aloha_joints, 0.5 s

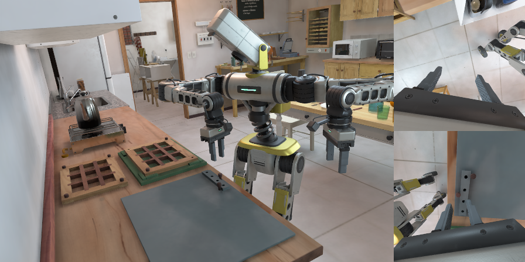R joints 95 10 -93 95 96 -87 -1, 390 33 113, -1 1 -100, 100 -8 -1, 32. L joints 81 102 -75 126 -85 94 -25, 280 417 133, 0 0 -100, -76 -65 0, 80. Torso joints 454. Base. Camera 1136 668 544, -68 -66 -32, -67 73 -10
[1.412, 1.773, -1.306, 2.192, -1.478, 1.641, -0.440, 0.73, 1.666, 0.171, -1.630, 1.654, 1.669, -1.515, -0.018, 0.29, 0.454, 0.000, 0.000, 0.000]

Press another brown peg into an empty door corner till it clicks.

[1.411, 1.774, -1.306, 2.192, -1.478, 1.640, -0.440, 0.73, 1.653, 0.165, -1.644, 1.669, 1.646, -1.500, 0.002, 0.29, 0.454, 0.000, 0.000, 0.000]
